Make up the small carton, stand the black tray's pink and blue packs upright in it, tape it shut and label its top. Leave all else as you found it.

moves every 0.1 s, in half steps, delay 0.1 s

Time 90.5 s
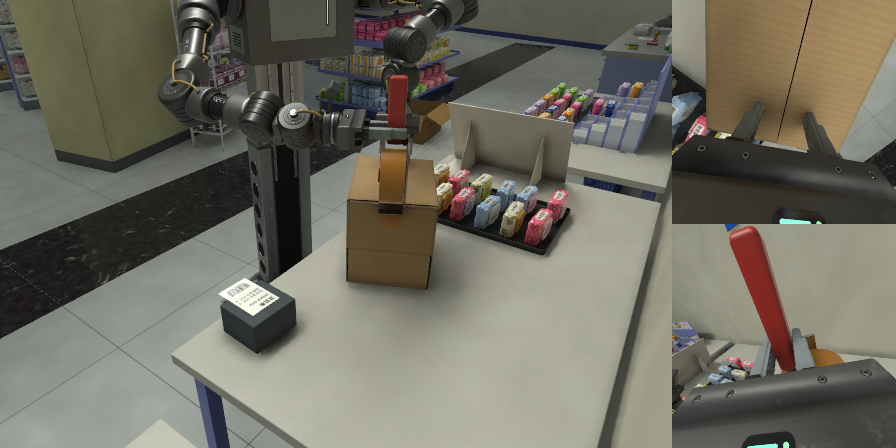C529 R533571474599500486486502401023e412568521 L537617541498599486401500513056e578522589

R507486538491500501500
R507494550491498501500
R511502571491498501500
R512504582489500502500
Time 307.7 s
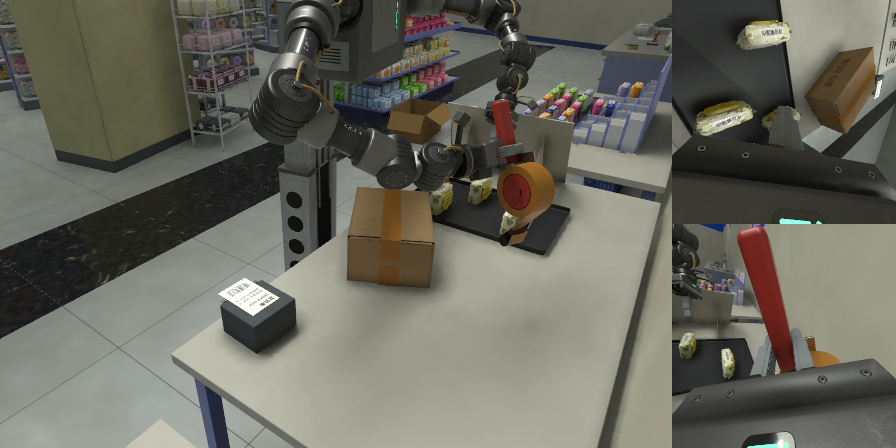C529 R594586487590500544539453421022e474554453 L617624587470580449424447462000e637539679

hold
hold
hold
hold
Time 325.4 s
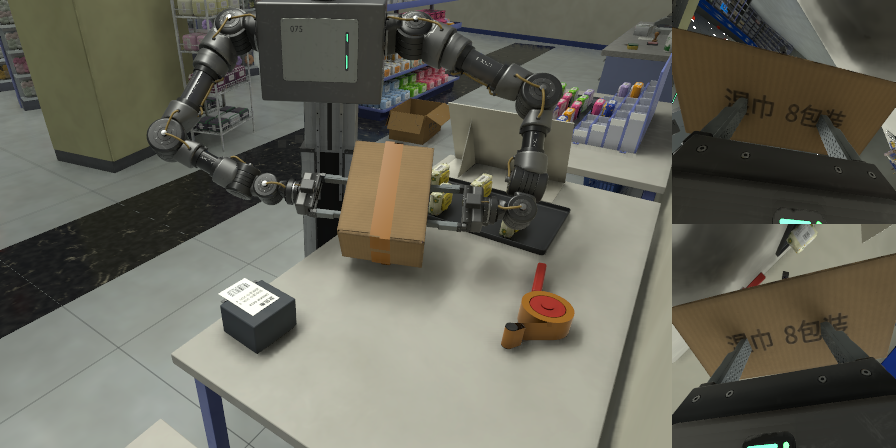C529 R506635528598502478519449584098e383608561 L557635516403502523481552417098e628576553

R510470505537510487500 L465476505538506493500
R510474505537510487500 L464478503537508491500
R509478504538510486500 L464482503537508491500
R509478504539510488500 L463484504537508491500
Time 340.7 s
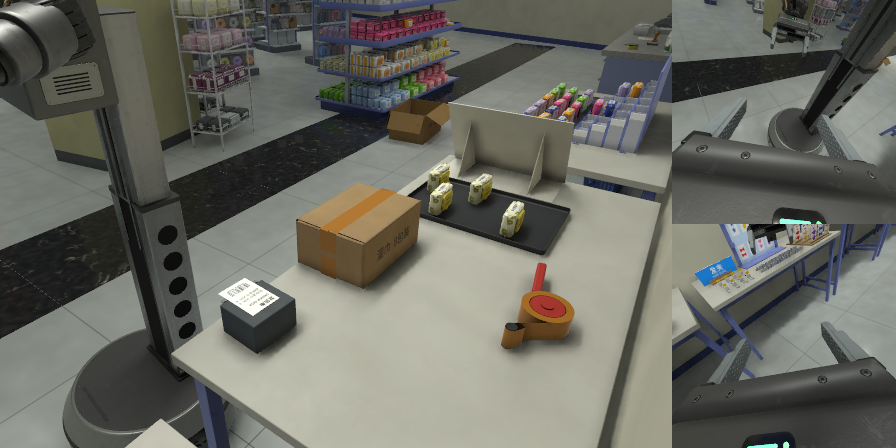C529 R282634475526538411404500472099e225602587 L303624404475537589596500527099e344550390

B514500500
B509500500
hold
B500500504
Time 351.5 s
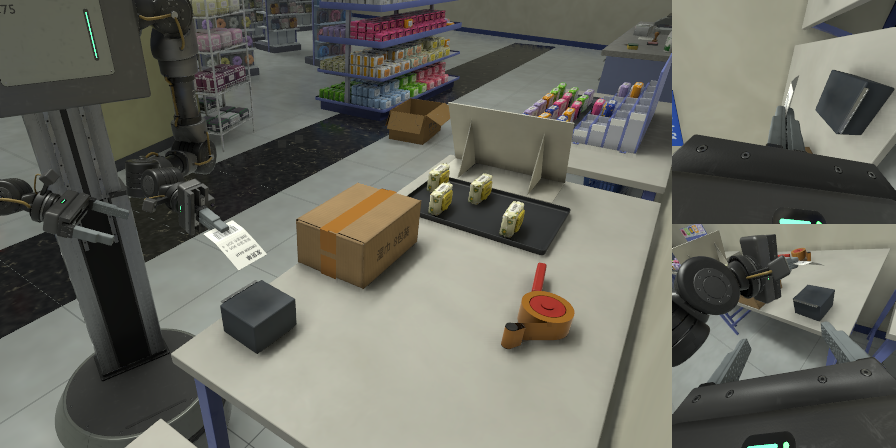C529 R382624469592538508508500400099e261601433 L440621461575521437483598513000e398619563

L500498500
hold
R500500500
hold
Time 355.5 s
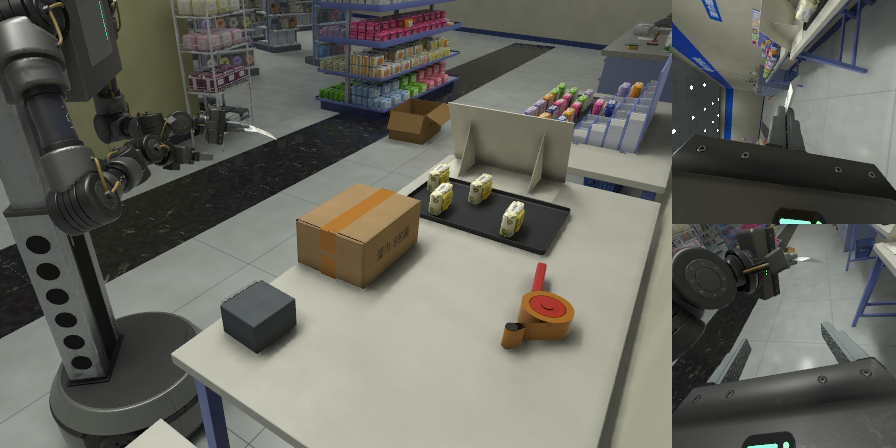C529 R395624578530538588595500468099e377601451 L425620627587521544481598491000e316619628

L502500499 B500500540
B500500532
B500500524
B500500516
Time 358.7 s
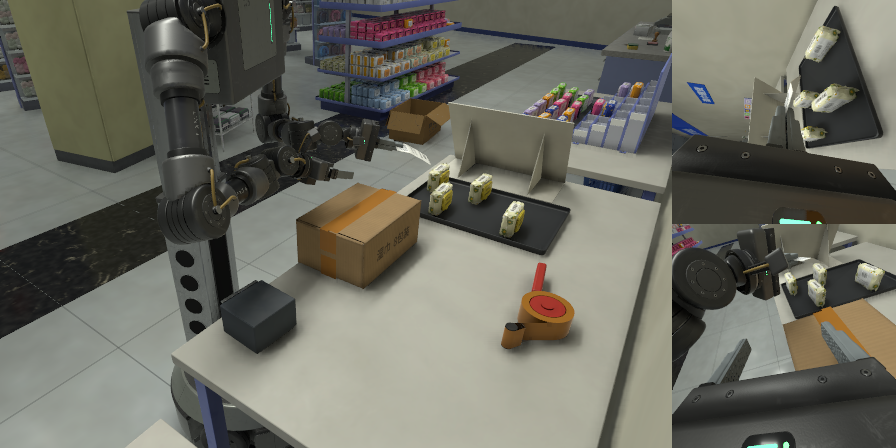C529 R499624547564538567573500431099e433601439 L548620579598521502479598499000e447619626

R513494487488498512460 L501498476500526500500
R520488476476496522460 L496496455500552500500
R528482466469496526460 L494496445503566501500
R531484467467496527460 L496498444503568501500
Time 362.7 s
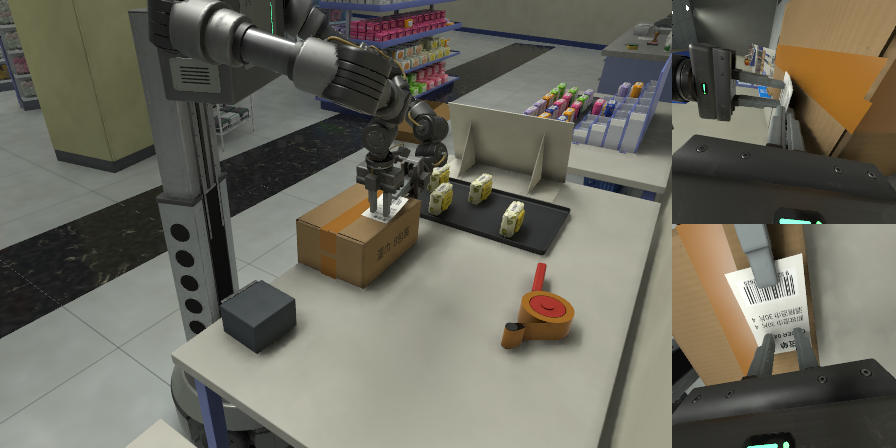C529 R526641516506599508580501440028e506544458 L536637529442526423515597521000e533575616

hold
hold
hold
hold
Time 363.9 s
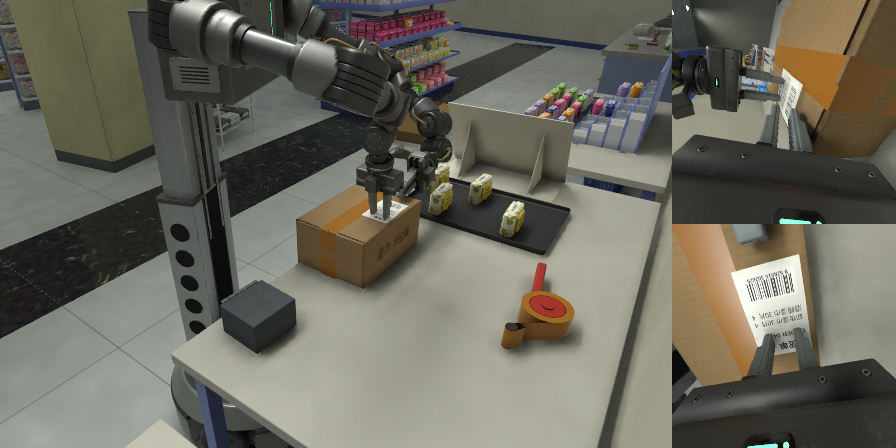C529 R526642516506599508580500440028e506545458 L541636536442526422515597521014e535573618

hold
R501492502 L504484502
R504478507 L510470505
R522476529 L531460493
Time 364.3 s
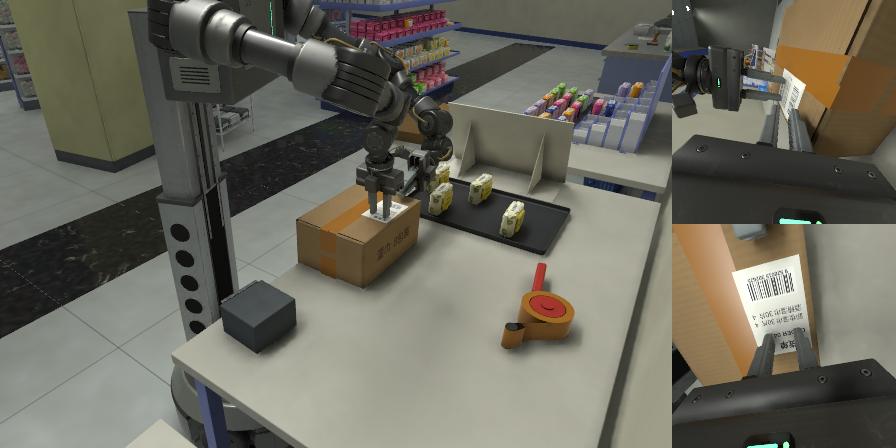C529 R527640516506599508580500440028e507544458 L542634537442526422515597521014e536571621

R534488547 L549462472
R530510541 L560462461
R514526519 L559466459
R505524504 L539478471
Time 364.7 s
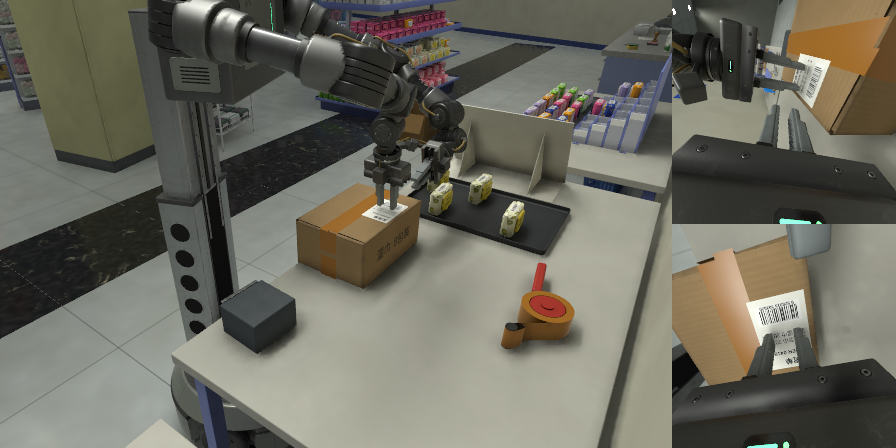C529 R532640523505600508580500440028e509544465 L552627532442526423515597521014e537566612

R500508500 L513490487
R501490502
R507478507
R523478530e513480529
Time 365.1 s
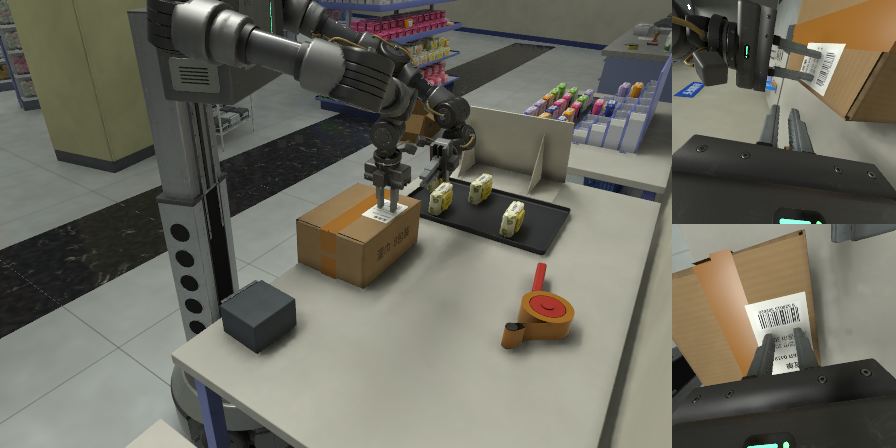C529 R532640524506599508580500440028e509545467 L555625529442526423515597521014e537565604

R534492545e517488551
R529512539 L499500498
R515524521
R504520507
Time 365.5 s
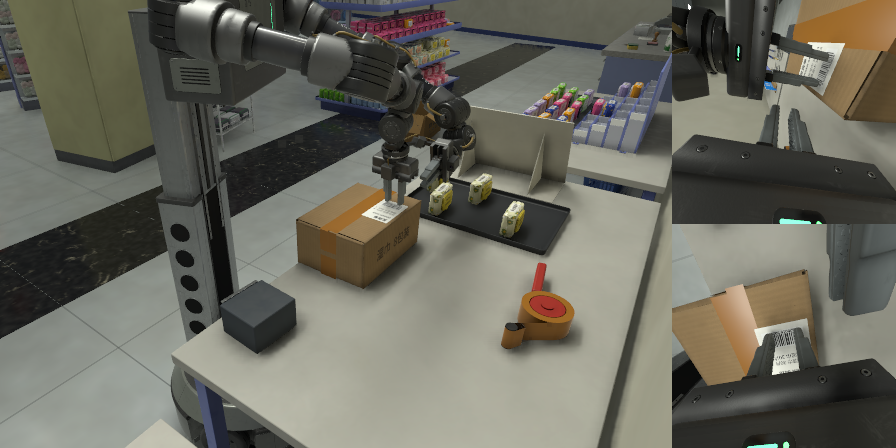C529 R537641531505600508580501440028e512544474 L555625529442526423515597521014e537565604

R500510500
R499504498
hold
hold
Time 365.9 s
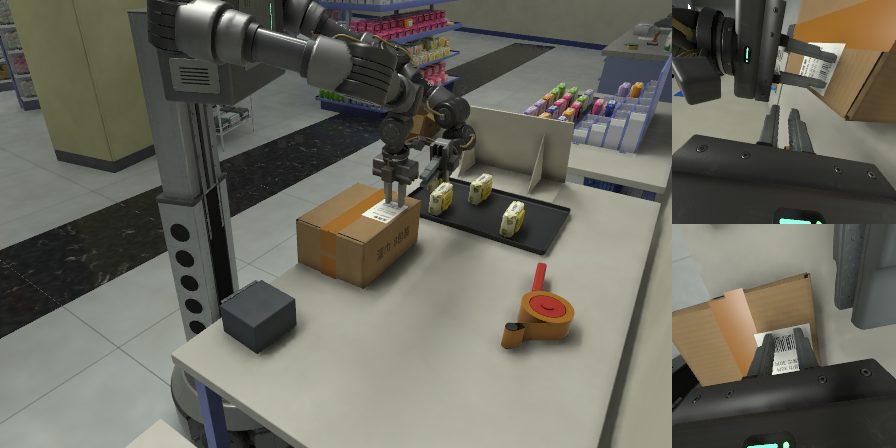C529 R538642531506599508580500440028e512546476 L555625529442526423515597521014e537565604

hold
hold
R496460493500500500538 L502474499500500500540
R491416489 L503450498500500500540
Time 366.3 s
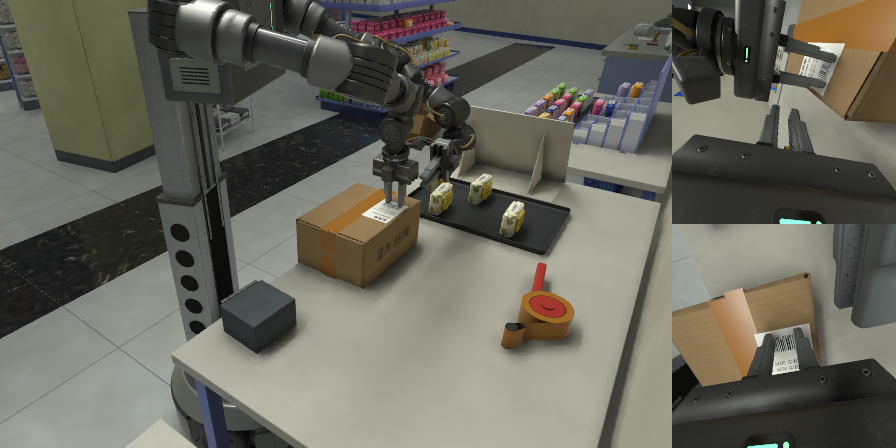C529 R538642531506599508580500440028e512546476 L555625529442526423515597521014e537565604

R487386480 L509434495500500500540
R478390476e498424459 L509442492500500500540
R477388470e495414458 L509462492500500500531
R479396470e492400467 L503484493
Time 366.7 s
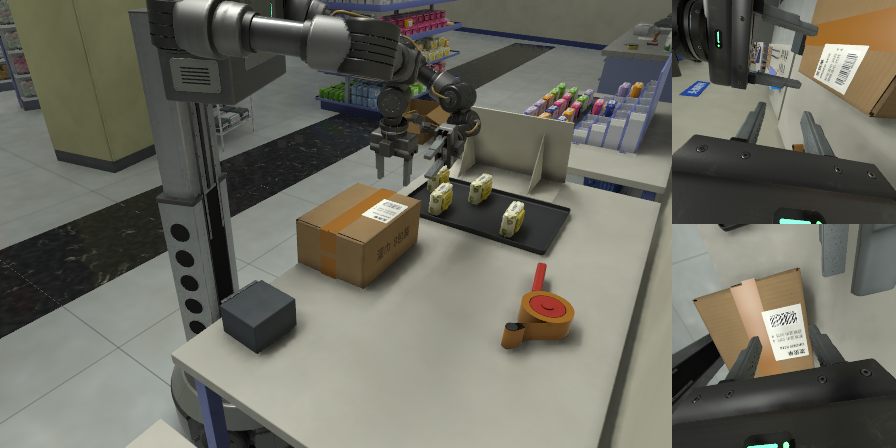C529 R534618526506599508580500440066e512529467 L557612528443526422515597521064e541558610

R487432480e493424481
R495472491 Le500500496
hold
hold
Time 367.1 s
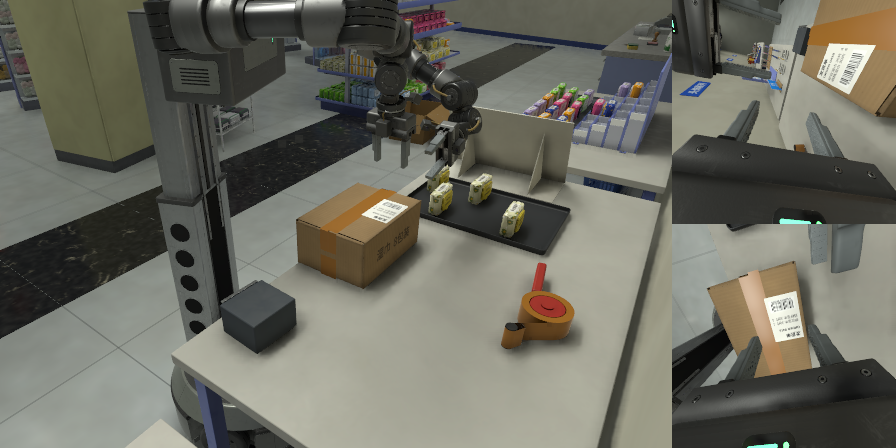C529 R532609524506599508580500440066e511520464 L557612528442526422515597521066e541558609

hold
hold
L502466529
L504434563
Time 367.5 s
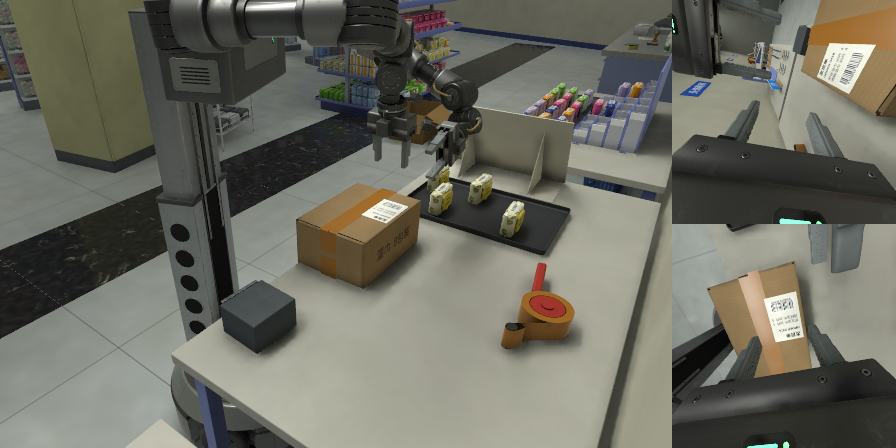C529 R532610523506599508580500440066e511519464 L557611529442526423515597521066e542557611

L509426598
L506442613
L506458621
L508464620
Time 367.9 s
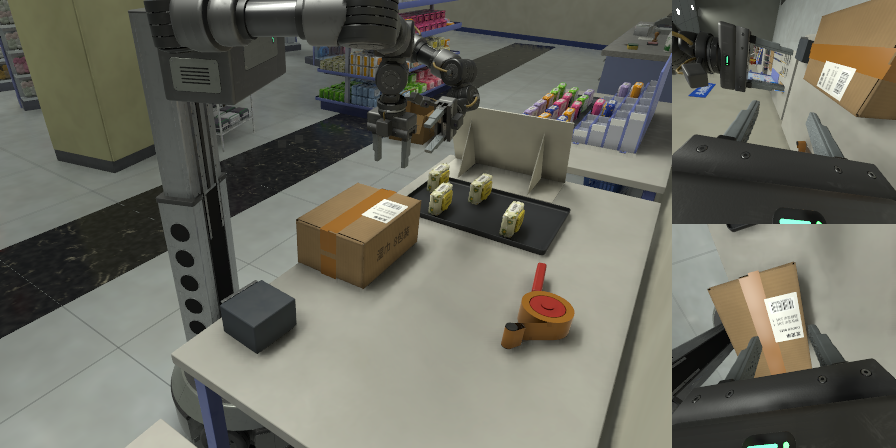C529 R533609524506599508580500440066e511519464 L558599547443526422515597521066e544551630

R498500497 L507470618
L506472621
L506474621
L507474622
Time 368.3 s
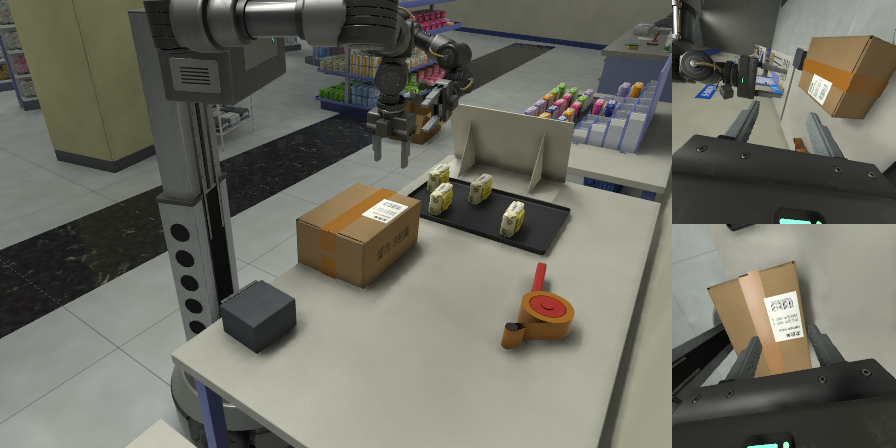C529 R532610523506599508580500440066e511519464 L559594571443526422515597521066e542544648

L507474622
L506476616
L504482580
L502490538
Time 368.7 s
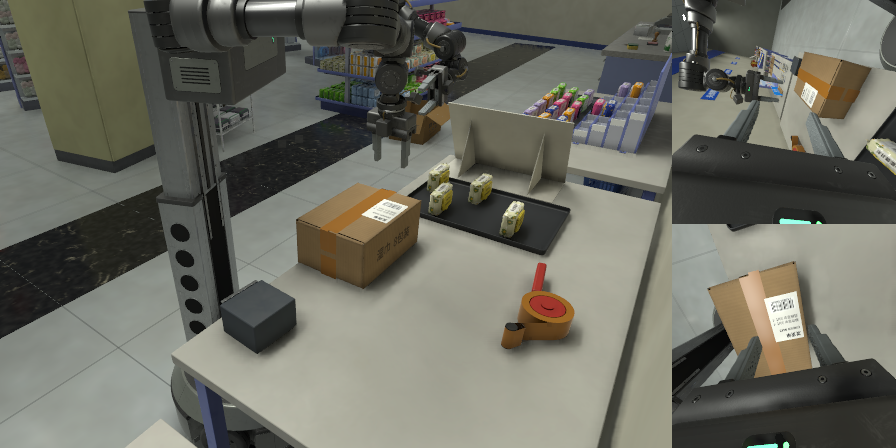C529 R532609524506599508580500440066e511519464 L561588596443526422515597521066e539532661

L501498509
L500500500
hold
hold
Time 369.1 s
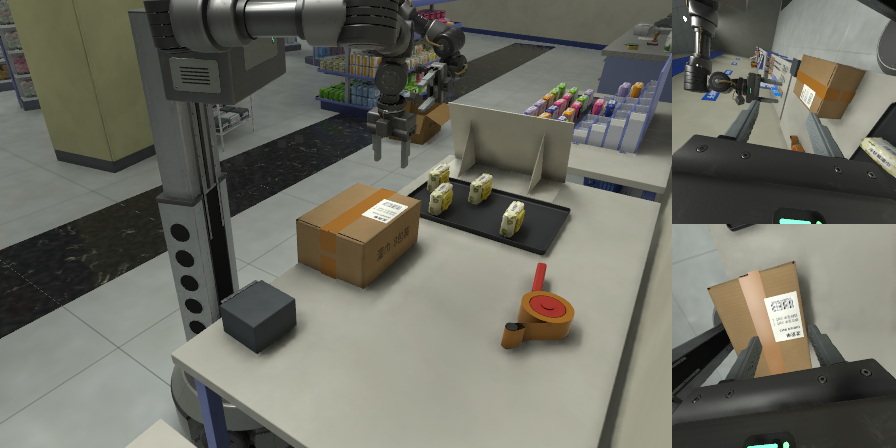C529 R532610524506599508580500440066e511519464 L561588597442526422515597521066e539531661

hold
B500500503
B502500510
B505500521
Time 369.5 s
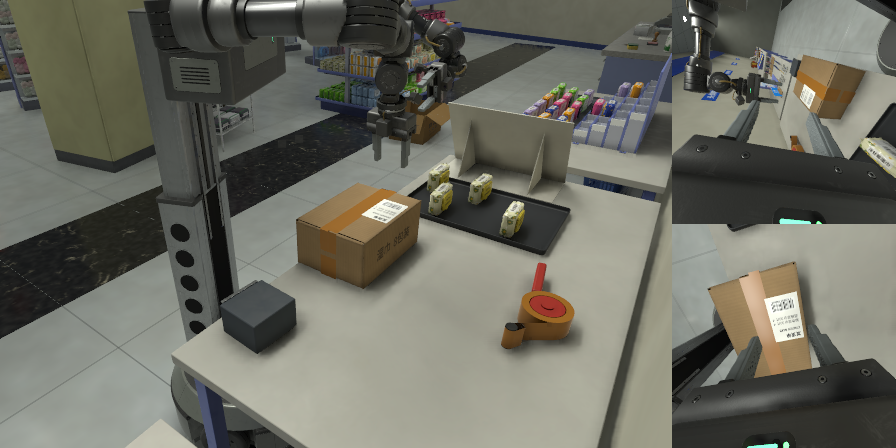C529 R532609524506599508581500441066e511519464 L561588598443526422515597521066e539531661

R501500502 L501500502 B508500534
L501502506 B511500547
R503500505 B513501556
R501500506 B515501565
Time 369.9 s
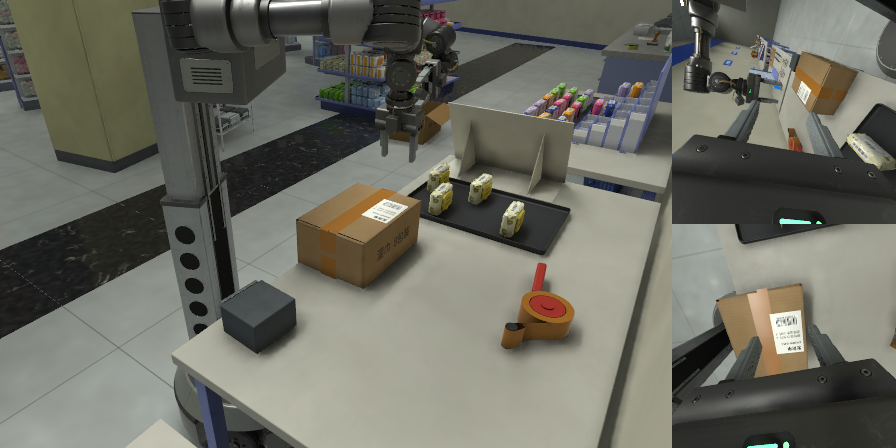C529 R541610537505599509587500451066e526519475 L560588613452526416512597523066e530531674

B517501573
B519502579
R500500500500498500500 L498500501 B520502585
B521502588
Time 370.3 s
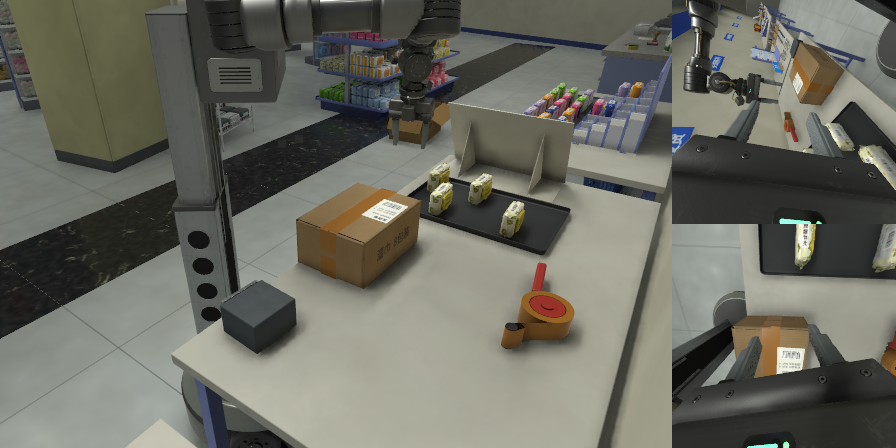C529 R551610562503599510596500470066e550519499 L553588640471526408507597525066e511531694

B521502587
B521502587
B520502585
B519502581
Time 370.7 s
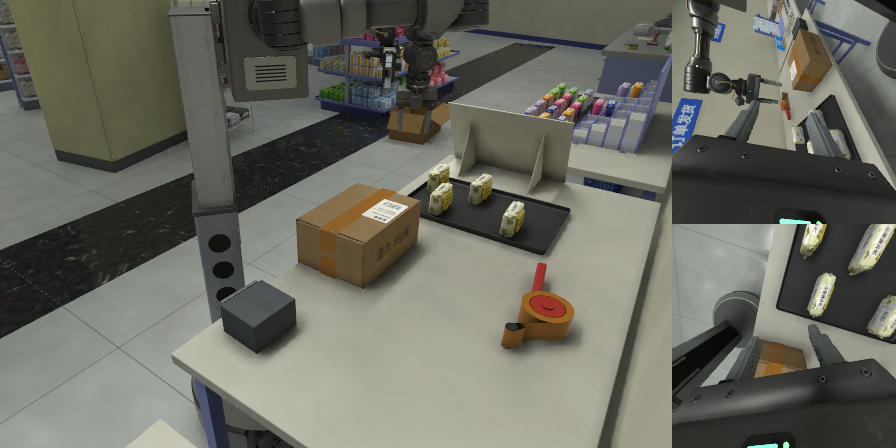C529 R555610588500599510600500491066e565519522 L541588666491526404502597526066e493531707

B517502573
B516502566
L501498497 B514502557
B512501546
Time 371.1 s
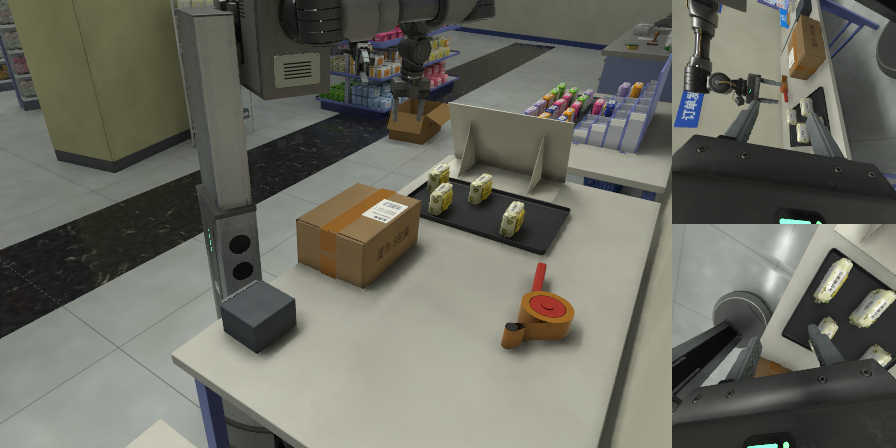C529 R554610617498600510599500514066e579519559 L523588689512526404496597525066e463531719

R500498496 B509501535
R501498494 B506501524
L502498496 B503501512
R501500494502502499500 L502498496
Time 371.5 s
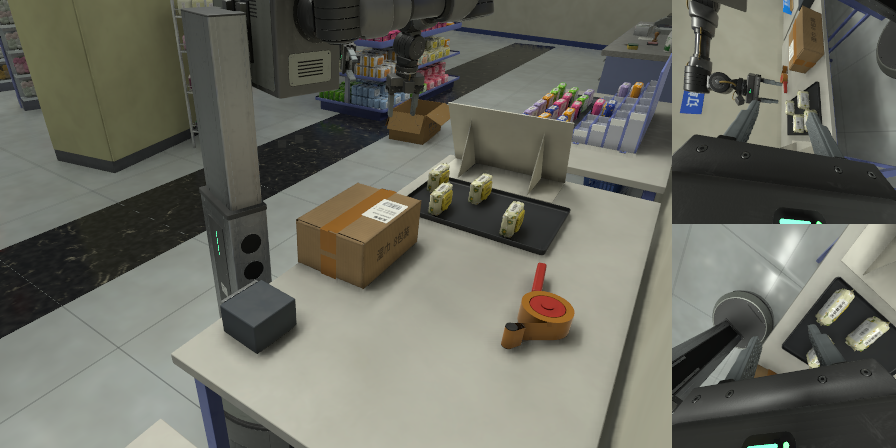C529 R552609626497600510598500521066e582519569 L515588696520526405494597525066e454531721

hold
R501500497
hold
hold
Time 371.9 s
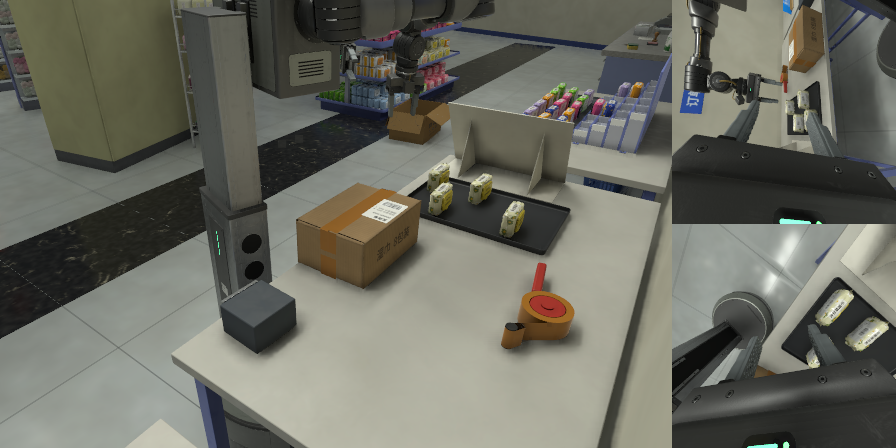C529 R552609625498599510598500521066e582519570 L516588695520526405494597525066e453531721

hold
hold
L501500497
hold
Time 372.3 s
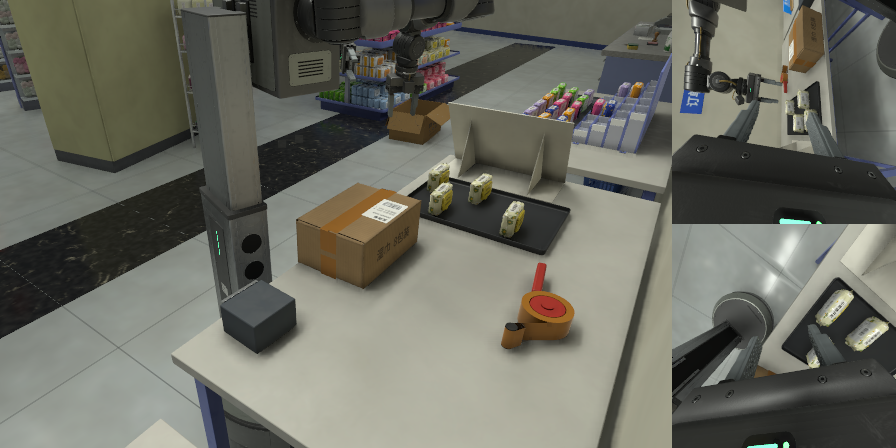C529 R552609626498599510598500520066e582519570 L516588696520526405494597525066e454531721

hold
R508498502502498496495 B500500500
R548494510515486482500
R593488518526472465500
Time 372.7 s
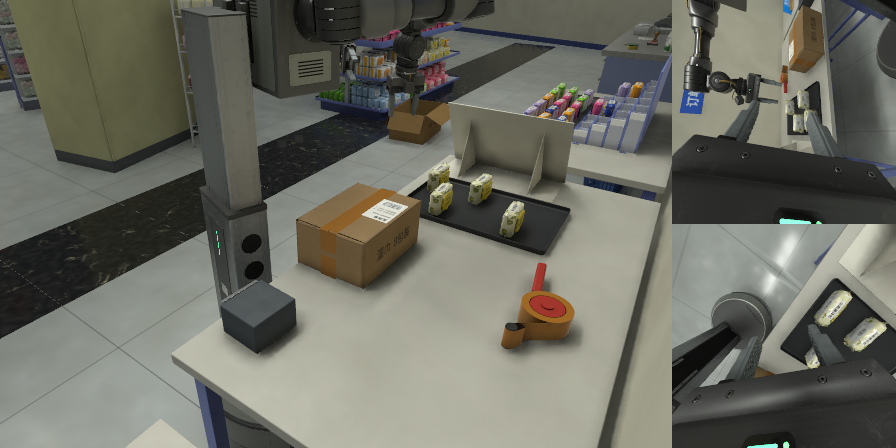C529 R555609627502599514597495524061e583519568 L516588696520526405494597525066e454531721

R629484522528464454500
R641480524525464452500e522486449
R645480522515466451500e516484457
R643480523504470453500e509488473
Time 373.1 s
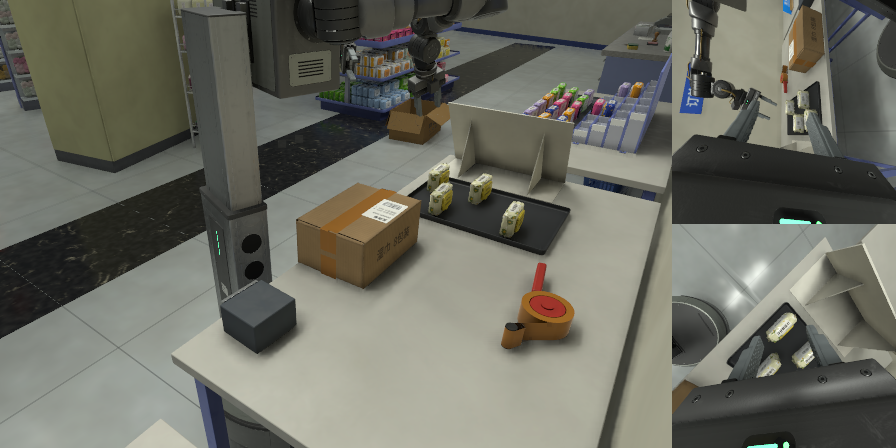C529 R582606631526591533582461542061e587516559 L516588695520526405494597525066e454531721

R642482521491474454500e499490498
R644482517480480456500e489486523
R647488513469486458500e475490555
R644490513463492462500e464500579
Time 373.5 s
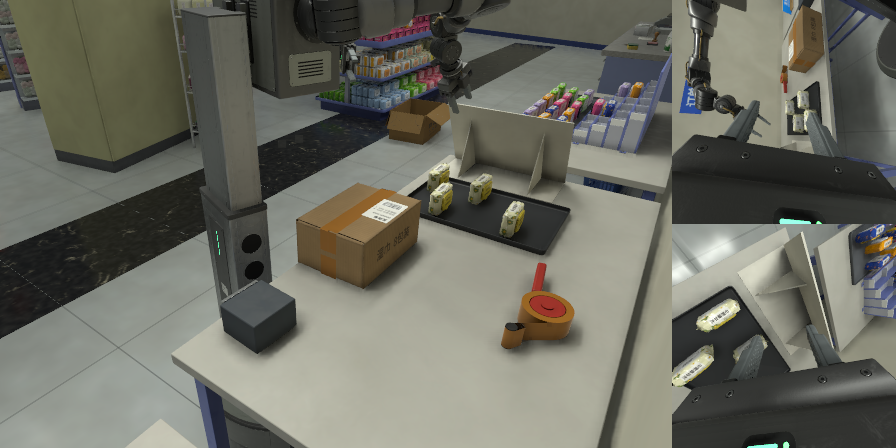C529 R607603634545584530562446557061e587515559 L516588695520526405494597525066e454531721

R640502515464496468500
R629512515472500477500
R588516509484502489500e473550547
R542512503e491538520
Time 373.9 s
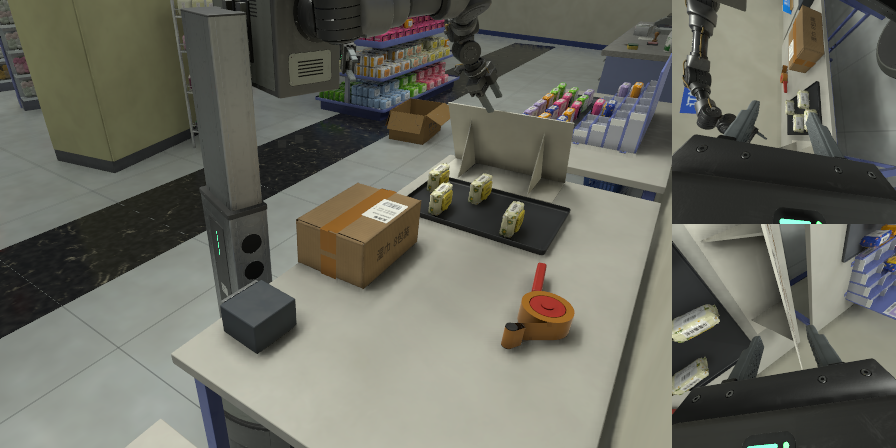C529 R634604637560579513551450570061e580518574 L516588696520526405494597525066e454531721

R511506498499500498500e499516503
R502500499
hold
hold
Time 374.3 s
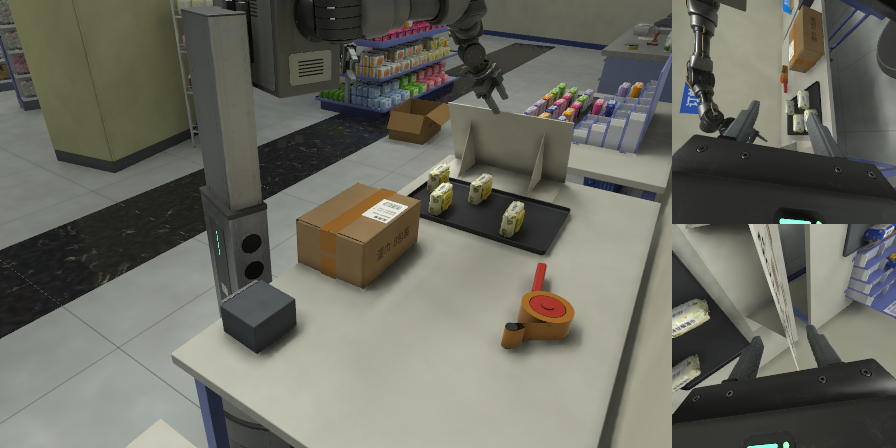C529 R636605637561579512551450570061e578523576 L516588695520526405494597525066e454531721

hold
hold
R525526506
R545550512500498500472
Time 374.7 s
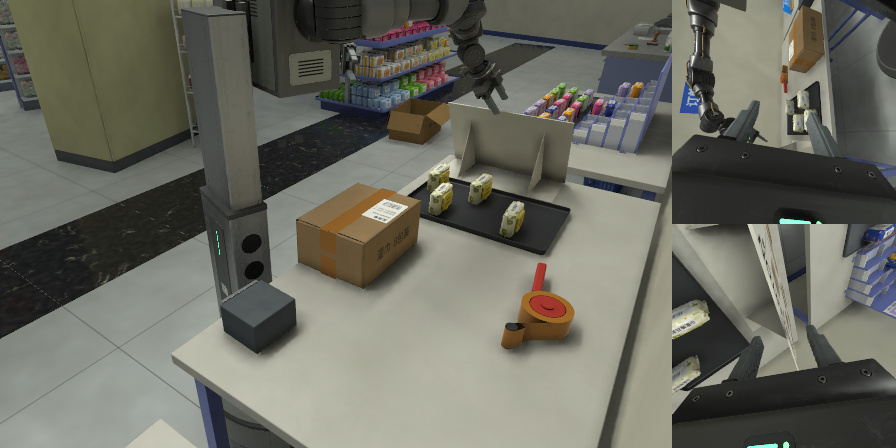C529 R638606638561579512550450570061e578524577 L516588695520526405494597525066e454531721

R548560513e469582533
R538546512500500500460e466574528
R524532504500500500460e472554524
R512514500502500499466
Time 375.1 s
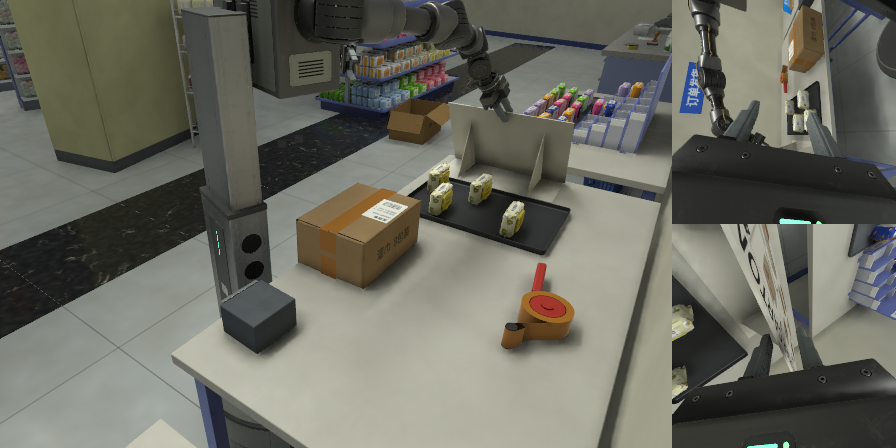C529 R645616640560579512550451571027e573537583 L516588696520526405494597525066e454531721

R503502498
hold
hold
hold
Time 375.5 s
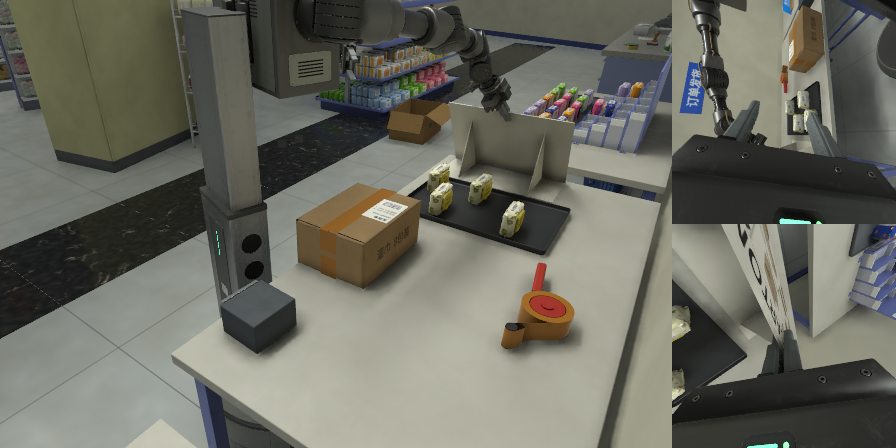C529 R646617640560579513550450571003e571540584 L516588695520526405494597525066e454531721

R501490502
R500480500
R500458500
R500446500
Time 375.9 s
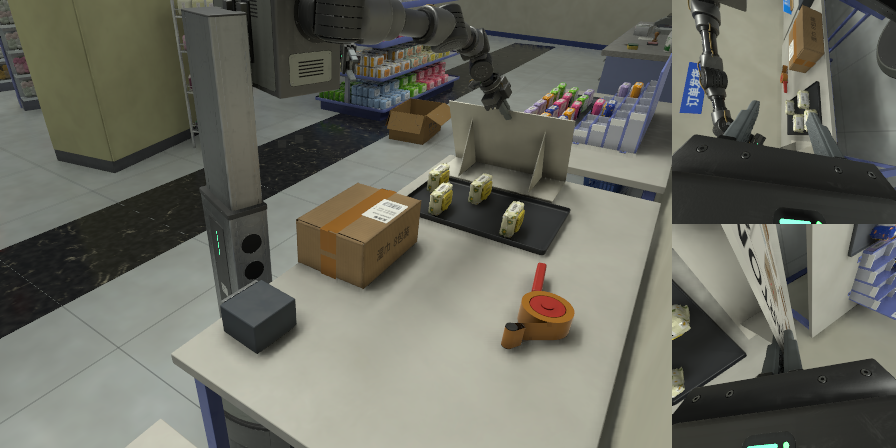C529 R646614640560579512550451571003e572537583 L516588696520526405494597525066e454531721

R500456500
R500478500
hold
hold
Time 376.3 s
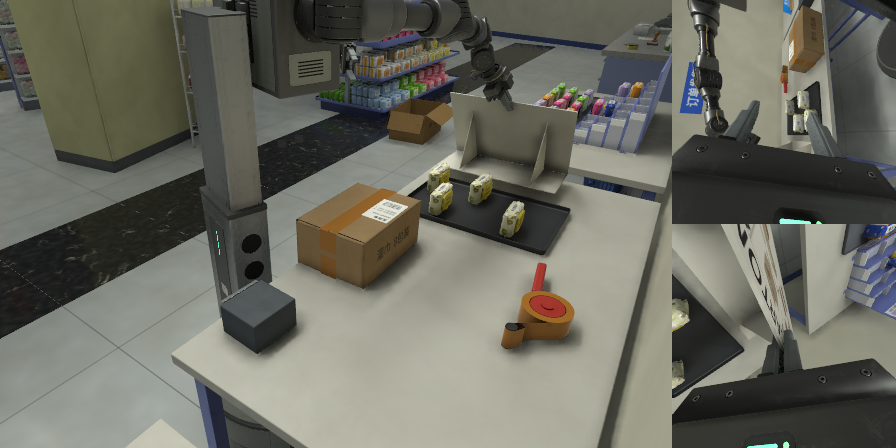C529 R646608640560579512550450571003e574533582 L516588695520526405494597525066e454531721

hold
R497460499
R497420499
R500394500
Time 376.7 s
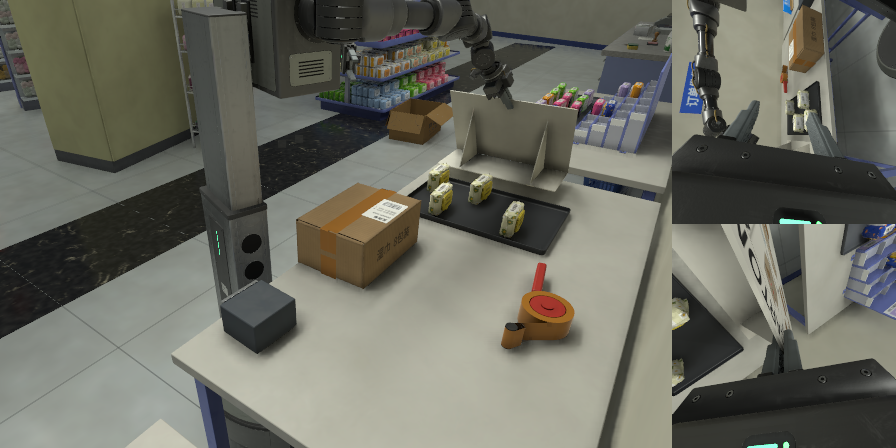C529 R646604640560579512550451571003e574531582 L516588696520526405494597525066e454531721

R499404498
R500434500
hold
hold
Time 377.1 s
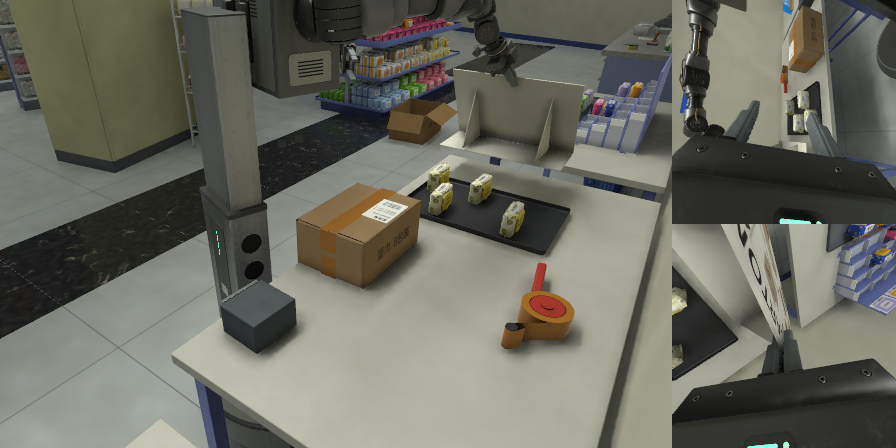C529 R646588640560579512550450571003e576519579 L516588695520526405494597525066e454531721

hold
R500498500
B497500496
B489500484
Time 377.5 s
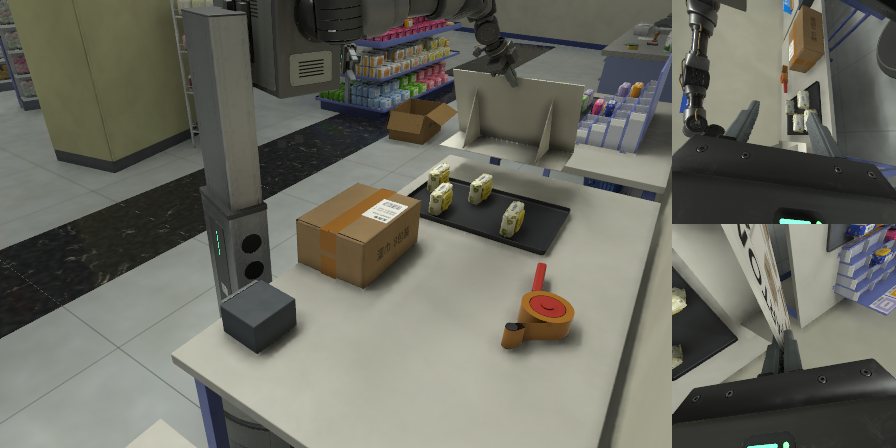C529 R646588640560579512550450571003e576519579 L516588696520526405494597525066e454531721

B479501467
R498494489 L499496491 B468501451
R498492482 B460502440
B456503434
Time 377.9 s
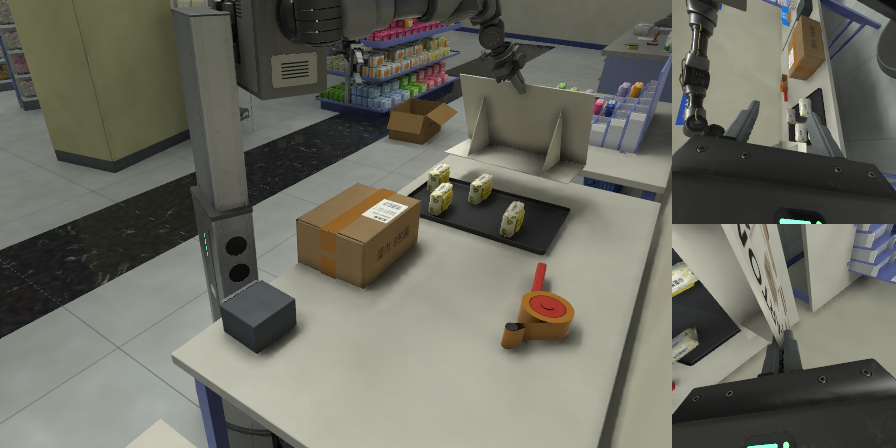C529 R645589614561579505558451565003e570519564 L522589683509525404497597525066e460531716

B456503432
B458502438
L500502507 B464502447
B472501458
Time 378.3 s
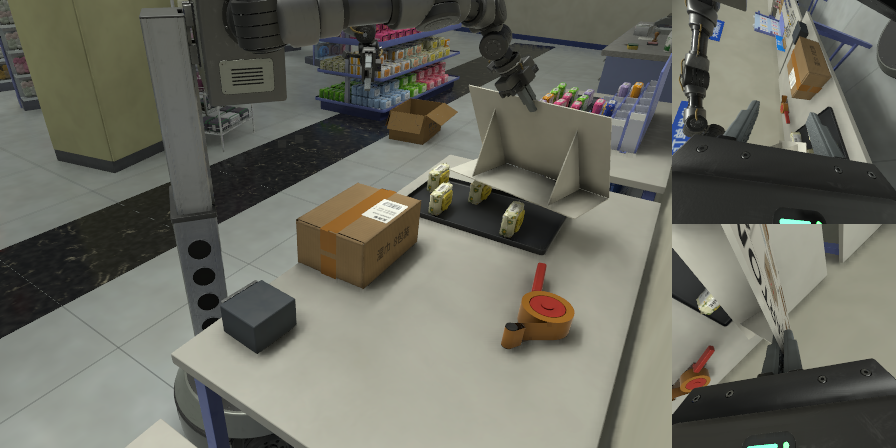C529 R633588563561579494569450552003e551518530 L526588656490526404502597526066e473531702

L500502504 B483501475
R503502505 L502502503
R505502509
L502504508
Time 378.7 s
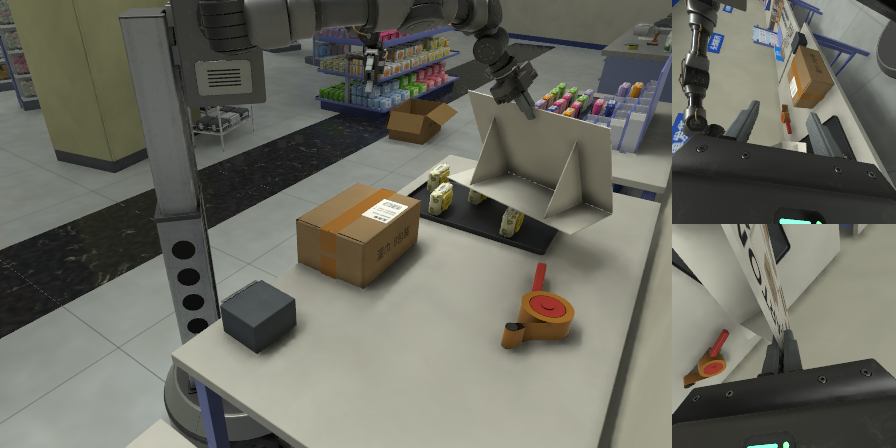C529 R627588549561579490572450548003e540518518 L526588648484526405504597526066e477531695

hold
hold
R494494494501500497500
hold
